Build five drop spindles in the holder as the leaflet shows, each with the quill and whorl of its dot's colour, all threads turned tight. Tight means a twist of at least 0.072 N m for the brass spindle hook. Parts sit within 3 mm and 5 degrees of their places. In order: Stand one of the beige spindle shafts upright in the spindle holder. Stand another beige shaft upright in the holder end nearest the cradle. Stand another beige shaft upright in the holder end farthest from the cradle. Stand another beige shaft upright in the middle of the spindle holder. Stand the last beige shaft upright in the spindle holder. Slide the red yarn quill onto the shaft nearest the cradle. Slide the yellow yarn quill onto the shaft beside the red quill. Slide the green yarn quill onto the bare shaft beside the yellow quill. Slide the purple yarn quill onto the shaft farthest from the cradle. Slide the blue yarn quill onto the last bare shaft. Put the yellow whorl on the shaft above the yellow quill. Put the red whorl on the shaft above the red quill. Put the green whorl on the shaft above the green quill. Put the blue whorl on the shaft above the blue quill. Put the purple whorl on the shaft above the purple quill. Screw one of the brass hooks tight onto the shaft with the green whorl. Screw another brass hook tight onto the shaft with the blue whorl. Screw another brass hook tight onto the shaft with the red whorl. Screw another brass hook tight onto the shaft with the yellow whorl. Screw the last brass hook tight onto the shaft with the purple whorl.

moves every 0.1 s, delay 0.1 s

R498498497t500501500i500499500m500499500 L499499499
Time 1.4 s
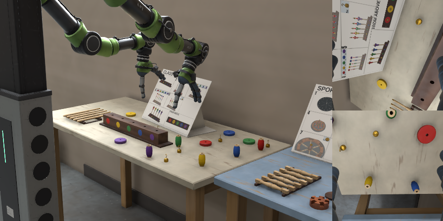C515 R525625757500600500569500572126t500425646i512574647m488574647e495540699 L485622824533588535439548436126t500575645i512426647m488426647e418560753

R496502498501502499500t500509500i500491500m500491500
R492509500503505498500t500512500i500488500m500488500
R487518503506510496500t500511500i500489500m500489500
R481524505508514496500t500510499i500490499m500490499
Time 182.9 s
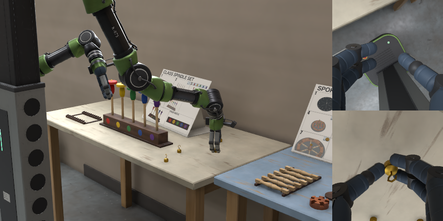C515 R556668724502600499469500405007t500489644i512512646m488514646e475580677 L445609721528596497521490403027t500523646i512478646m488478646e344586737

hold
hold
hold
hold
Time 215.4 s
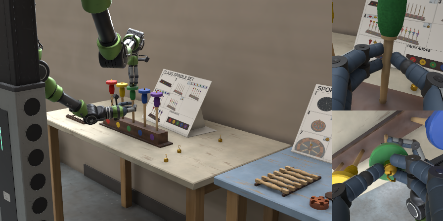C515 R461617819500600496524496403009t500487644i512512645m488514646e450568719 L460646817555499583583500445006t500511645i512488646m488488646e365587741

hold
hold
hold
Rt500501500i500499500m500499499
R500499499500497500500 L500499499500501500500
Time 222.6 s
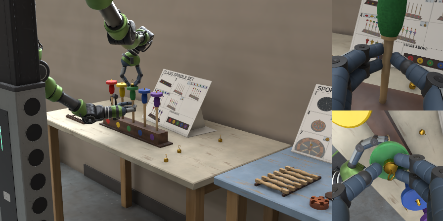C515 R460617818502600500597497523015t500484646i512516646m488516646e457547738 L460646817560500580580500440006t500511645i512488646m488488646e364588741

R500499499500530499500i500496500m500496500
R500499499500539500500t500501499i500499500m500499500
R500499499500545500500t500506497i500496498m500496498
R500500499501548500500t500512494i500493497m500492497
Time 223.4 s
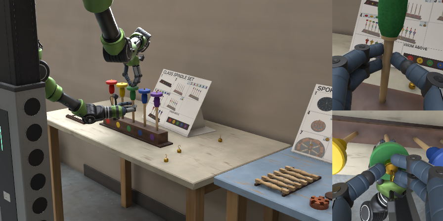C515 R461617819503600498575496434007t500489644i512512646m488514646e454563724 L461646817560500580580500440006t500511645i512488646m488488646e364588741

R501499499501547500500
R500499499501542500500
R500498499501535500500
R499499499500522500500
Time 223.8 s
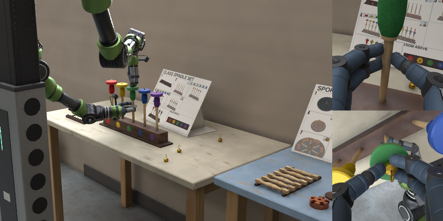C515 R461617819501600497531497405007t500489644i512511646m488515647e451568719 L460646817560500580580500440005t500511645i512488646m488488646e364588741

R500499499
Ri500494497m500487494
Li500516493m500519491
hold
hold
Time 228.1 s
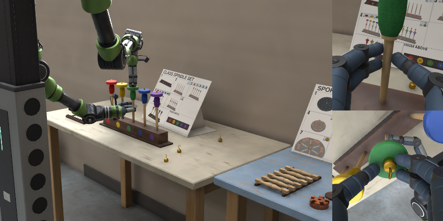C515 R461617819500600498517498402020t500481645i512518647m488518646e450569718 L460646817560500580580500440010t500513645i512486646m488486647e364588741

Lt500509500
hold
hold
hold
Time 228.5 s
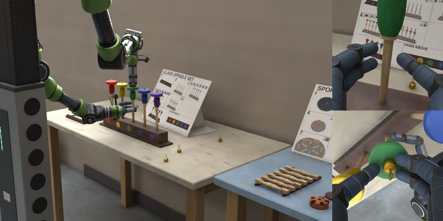C515 R461617819500600498517498402020t500481645i512518647m488518646e450569718 L460646817560500580580500440025t500521645i512479646m488479647e364588741

Rt500502500i500498500m500499500
R500499499t500511496i500492497m500492497
Rt500503499i500498499m500498499
Rt500511496i500491497m500491497
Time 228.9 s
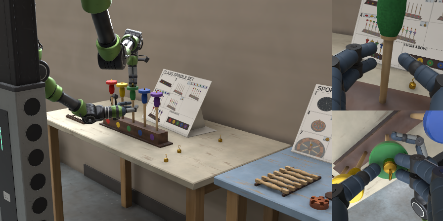C515 R461617819500600498517498402015t500484645i512516646m488516646e450569718 L460646817560500580580500440027t500523645i512478646m488478647e364588741

Rt500515493i500487495m500488496
Rt500517492i500485495m500486495
Rt500514493i500487495
Rt500510496i500489496m500491497
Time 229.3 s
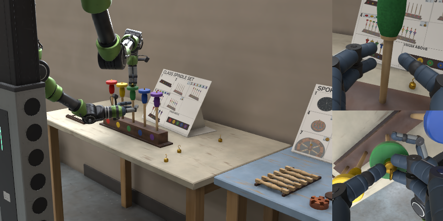C515 R461616819500600498517498402004t500490642i512512645m488511644e450569718 L460646817560500580580500440027t500523645i512478646m488478647e364587741

Rt500503500i500491497m500494498
R501502498499500500500t500502501i500494498m500496499
Ri500493498
Rt500500501i500496498m500498499
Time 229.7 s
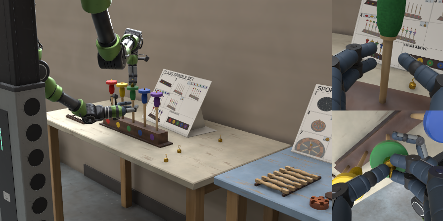C515 R461616819500600498517498401000t500494641i512512645m488509645e450569718 L460646817560500580580500440027t500523645i512478646m488478647e364587741

R500503498t500498502i500497499m500499500
Rt500496502i500498499m500500501
Rt500495503i500499500m500501501
Rt500495503
Rt500494503i500500501m500502500
R499504497
L497500495
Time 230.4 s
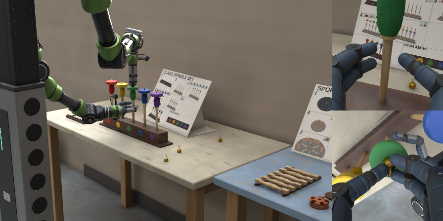C515 R461615820500600498517498402002t500493642i512512646m488511646e450569718 L460646817560500580580500440027t500523645i512478646m488478647e364587741

Rm500501501 L492499488
Rt500494503i500501500m500501501 L488499483
Rt500491503i500504500m500504501 L488499483
Rt500488503i500507500m500507500 L491500487
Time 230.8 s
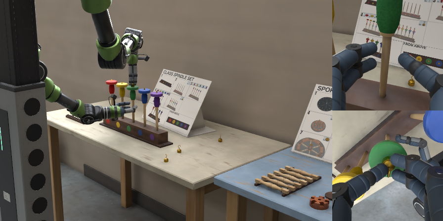C515 R461615819500600498517498401004t500492642i512512646m488512646e450569718 L458646814560500580580500440027t500523645i512478646m488478647e362588739

Rt500488503i500508500m500508500 L495500493
R500504498t500488503
Rm500503500
R500491499t500498500
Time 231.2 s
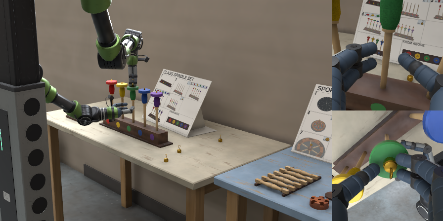C515 R461617819500600497517497402023t500480645i512519646m488520647e450569718 L456646811560500580580500440027t500523645i512478646m488478647e359588737

R499479498
R499471498
R499471499
R500479499
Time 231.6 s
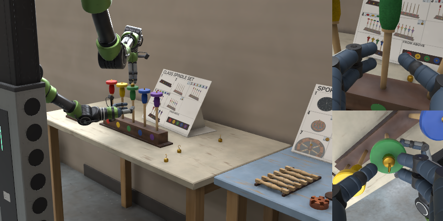C515 R461611819500600497517497402026t500478646i512521646m488520647e450569719 L456646811560500580580500440027t500523645i512478646m488478647e359588736

hold
hold
hold
hold
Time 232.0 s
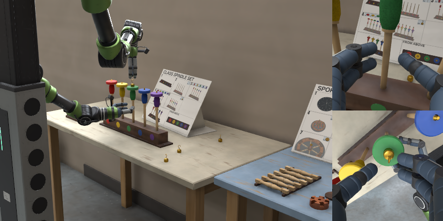C515 R461606819500600497517497402026t500478646i512521646m488520647e450568720 L456646811560500580580500440027t500523645i512478646m488478647e359588737

R502493487500498500500t500498500i500502500m500503500
R506488474501494500500
R510490456501489500500m500502500
R514497444501486500500
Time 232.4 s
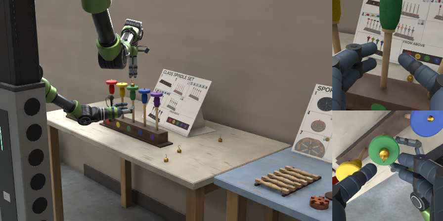C515 R461605816500600497520497402028t500477646i512522646m488522647e450570717 L456646811560500580580500440027t500523645i512478646m488478647e359588737

R516509437500484500500
R518519437500483500500
R519528440500482500500
R519532444500482501500
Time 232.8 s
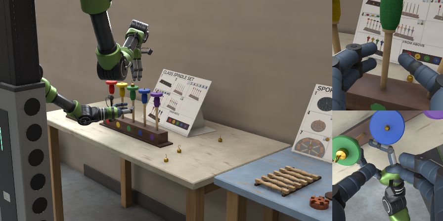C515 R467606796501600499537499407030t500476646i512523646m488523647e452579702 L456646811560500580580500440027t500523645i512478646m488478647e359588737

R521535446499482501500
R522536447499483500500
R524537448499483500500
R525537449500482500500
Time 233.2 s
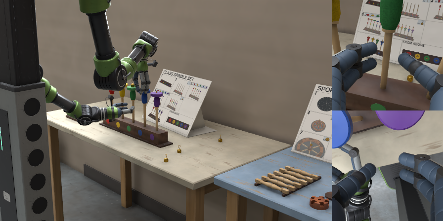C515 R475618777501600499556499417030t500476646i512523646m488523647e451584686 L456646811560500580580500440027t500523645i512478646m488478647e359588737

R526537450500482500500
R526538450500482500500
R526538451500482500500
R526539452500482499500
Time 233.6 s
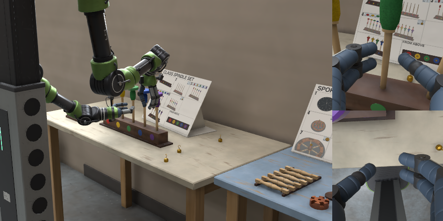C515 R484631760501600499572499431030t500476646i512523646m488523647e450586676 L456646811560500580580500440027t500523645i512478646m488478647e359588737

R526539452500482499500
R527540453500482499500
R527540453499483500500
R526540455499483500500
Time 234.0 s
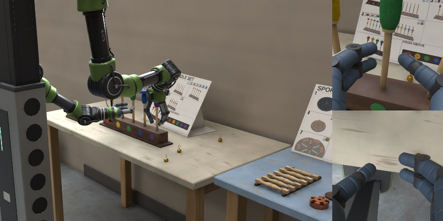C515 R493645744501600500586499448030t500476646i512523646m488523647e449587671 L456646811560500580580500440027t500523645i512478646m488478647e359588737

R523538460499485499500
R518535466500487499500
R512529477500491499500
R507522486
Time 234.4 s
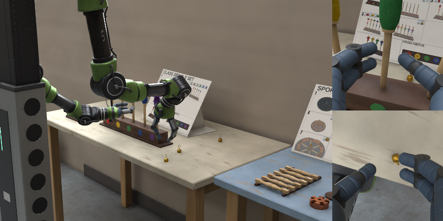C515 R502659729501600500594499465030t500476646i512523646m488523647e451587671 L456646811560500580580500440027t500523645i512478646m488478647e359588737

R503513494
hold
hold
hold
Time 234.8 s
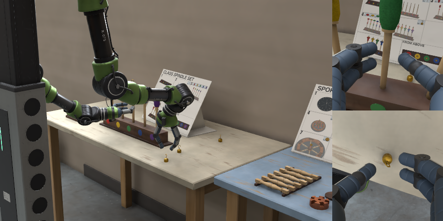C515 R504665726501600500595499469030t500476646i512523646m488523647e453587671 L456646811560500580580500440027t500523645i512478646m488478647e359588737

hold
R499499499500499500500
R498504497
R495514494
R493523492
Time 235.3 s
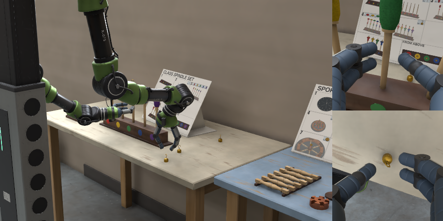C515 R504666726502600500595499470030t500476646i512523646m488523647e453587671 L456646811560500580580500440027t500523645i512478646m488478647e359588737

R494529493
R497527495500500499500t500509500i500492500m500492500
R499522498t500502500i500499500m500498500
R499514499t500507498i500495499m500495499
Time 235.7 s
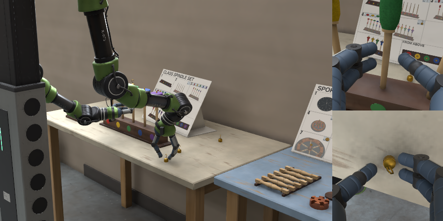C515 R502675723502600500595498470023t500480646i512520647m488520647e453587671 L456646811560500580580500440027t500523645i512478646m488478647e359588737

Rt500505500i500495500m500495500
Rt500504500i500496500
Rt500503501i500496501
Rt500502500i500499500
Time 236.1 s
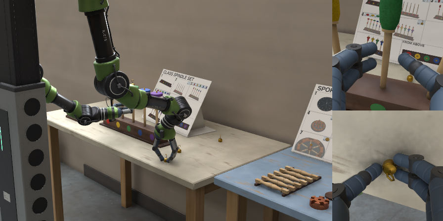C515 R502678723502600500595498470014t500485645i512516646m488515647e454586672 L456646811560500580580500440027t500523645i512478646m488478647e359588737

Rt500508497i500494498m500494498
Rt500513494i500490496m500490496
Rt500514494i500489496m500488496
R499500501t500511495
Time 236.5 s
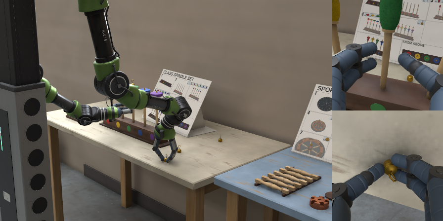C515 R502678723502600500595498470007t500489644i512513646m488513646e454586672 L456646811560500580580500440027t500523645i512478646m488478647e359588737

Rm500489496
hold
Rt500510496
hold
hold
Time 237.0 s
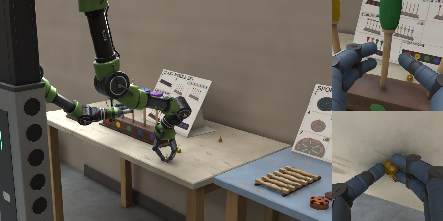C515 R502678724502600500595498470006t500489644i512512646m488513646e454586672 L456646811560500580580500440027t500523645i512478646m488478647e359588737

R499487500t500509497i500492497m500491496 L499500495499503501500
R498473502 L500500490498507502500
R493457509500499500500t500509497 L501501485497512503500
R487450518499499500500t500509496 L502501483497516503500
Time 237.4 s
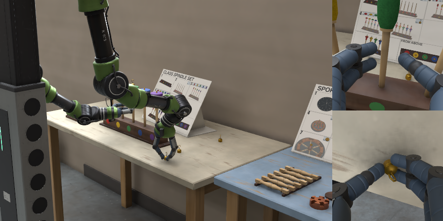C515 R502675724502600500595498470007t500488644i512512646m488512646e453587671 L456646810562501578578500438027t500523645i512478646m488478647e358588736

R481448529499498499500t500508497i500493498m500492497 L505499482498519502500
R476451536i500494498m500493497 L508498482499520501500
R473454541500498499500t500507497 L510496483500520499500
R473455543500498499500 L510496483501520498500
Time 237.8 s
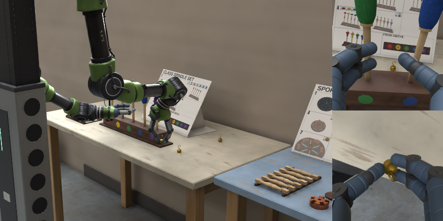C515 R497657732503600499596497471007t500488644i512512646m488512646e449587670 L459646803577505564564501423027t500523645i512478646m488478647e357588735

R472456544500498499500 L510495485501518497500
R472457545t500506498 L510496487502515497500
R472459545500499499500 L512496493502510497500
R473459546500498499500 L512498497501506498500
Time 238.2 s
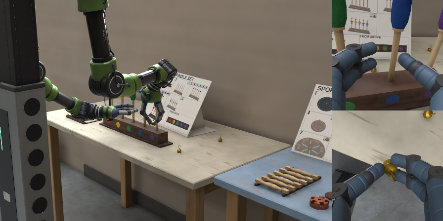C515 R487642748505600498596495474007t500488644i512512646m488512646e450587674 L463645798589502546546500411027t500523645i512478646m488478647e361588739

R474459546 L510498500
R475459548500498499500
R478460549
R481461551500498499500i500495498m500494498
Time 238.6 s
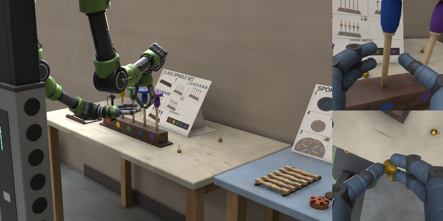C515 R478628764506600498597493475007t500488645i512512646m488512646e452584685 L466644797591500541541500409027t500523645i512478646m488478647e364587742

R488464554
R494468557500498499500
R501476555
R505483550
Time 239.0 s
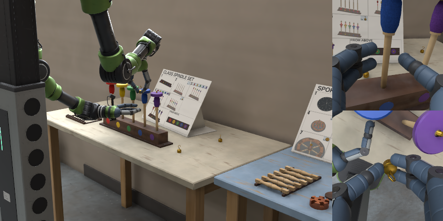C515 R473616783508600498597492477008t500488645i512512646m488512646e456578701 L466644797591500541541500409027t500523645i512478646m488478647e364587742

R507492538
R505499525501499500500
R503502512
R501501504
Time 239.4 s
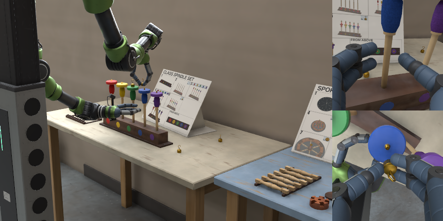C515 R475612798508600497597492478008t500488645i512512646m488512646e459570715 L466644797591500541541500409027t500523645i512478646m488478647e364587742

hold
hold
Rt500506498m500495498
R500500500
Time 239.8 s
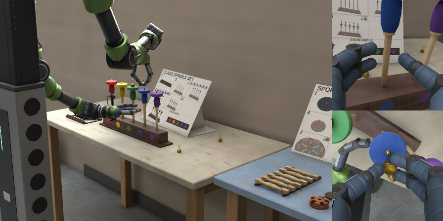C515 R475612800508600498597492479008t500488645i512512646m488512646e459569716 L466644797591500541541500409027t500523645i512478646m488478647e364587742

R502502503
R503505507501501501500 L501500499
R503507506 L510501503501501500500
R501509503 L519503508
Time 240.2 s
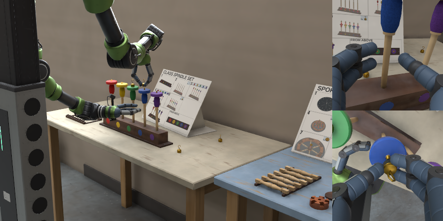C515 R475614801508600498597492478008t500488645i512512646m488513646e460568717 L466644797591500541541500409027t500523645i512478646m488478647e364587742

R500509500 L524503511
R500508499 L522504509
R500505499 L514502505
hold
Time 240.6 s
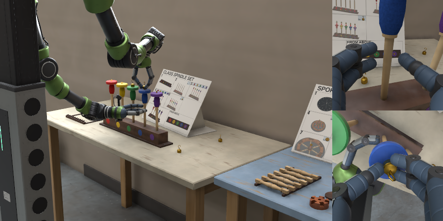C515 R476617802507600499597493478008t500488645i512512646m488513646e460568717 L474646801591500540540501409027t500523645i512478646m488478647e371586749

R499501498
Lt500497500i500504500m500504500
Lt500496500i500505500m500505500
L500500499t500496500m500505500
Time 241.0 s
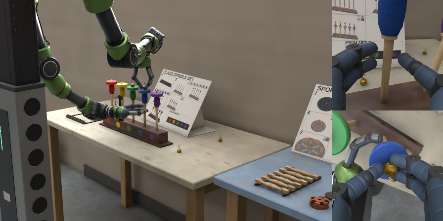C515 R476617802507600499597493478008t500488645i512512646m488512646e460568717 L475646801591500540540501409024t500521645i512480646m488480647e373586750

Lt500496500i500505500m500505500
Lt500496500i500505500m500505500
Lt500496500i500505500m500505500
Lt500496500i500505500m500505500
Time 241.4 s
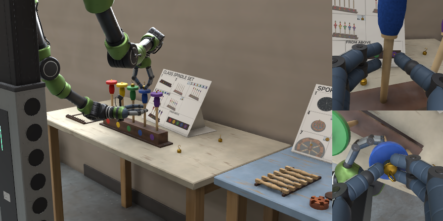C515 R476617802507600499597493478008t500488645i512512646m488512646e460568717 L475646801591500540540501409014t500517645i512486647m488486647e373586751

Lt500496500i500504500m500504500
Lt500496501i500500499m500501500
L500499499t500497498i500504498m500505498
Lt500492496i500508497m500509496
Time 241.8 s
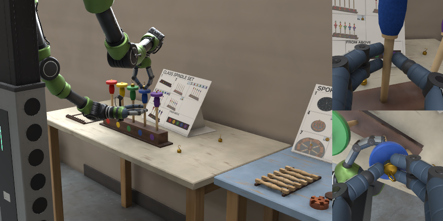C515 R476617802507600499597493478008t500488645i512512646m488513646e460568717 L475646801591500540540501409009t500513646i512487647m488487647e373586751

Lt500488494i500512496m500512495
hold
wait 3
R500501499501516502500 L500499498500496500500
R501501499502532504500 L500499498500491500500
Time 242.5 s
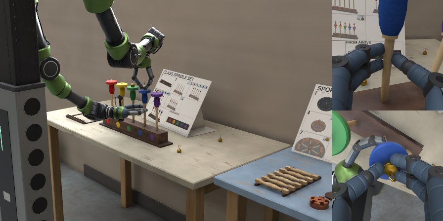C515 R476617802507600499597493477008t500488645i512512646m488513646e460568717 L475646801591500541541501409006t500513645i512489646m488489647e373586751

R501501499502548504500 L501499497500486500500
R501501499501555502500 L501499496500483500500
R501501499500559501500 L501499496500482499500
R500501500501559500500 L501499497500482499500
